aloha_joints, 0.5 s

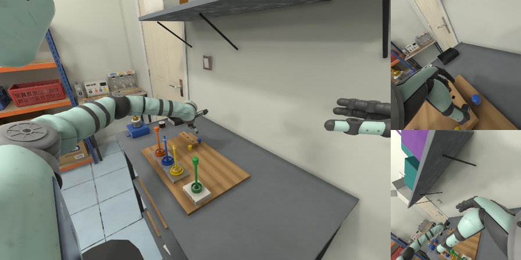R joints 39 69 2 121 -81 50 -116, 424 -161 452, -16 99 -5, 99 15 -6, 81, tips 13 -10 103, 18 89 104, 3 90 105. L joints 77 60 -84 62 76 -74 136, 658 455 95, 32 -9 -94, -24 -97 1, 39, tips 13 -4 97, 13 -75 97, 6 -37 62. Torso joints 275. Base. Camera 147 -207 548, 54 69 -48, 78 -63 -3
[1.344, 1.054, -1.459, 1.076, 1.327, -1.297, 2.376, 0.48, 0.013, -0.004, 0.097, 0.013, -0.075, 0.097, 0.006, -0.037, 0.062, 0.673, 1.201, 0.037, 2.113, -1.419, 0.879, -2.032, 1.00, 0.013, -0.010, 0.103, 0.018, 0.089, 0.104, 0.003, 0.090, 0.105, 0.275, 0.000, 0.000, 0.000]

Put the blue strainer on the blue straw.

[1.300, 0.867, -1.451, 0.785, 1.316, -1.221, 2.239, 0.22, 0.014, -0.019, 0.090, 0.014, -0.059, 0.091, 0.006, -0.036, 0.062, 0.673, 1.201, 0.038, 2.114, -1.419, 0.879, -2.031, 1.00, 0.013, -0.010, 0.103, 0.018, 0.089, 0.104, 0.003, 0.090, 0.105, 0.275, 0.000, 0.000, 0.000]
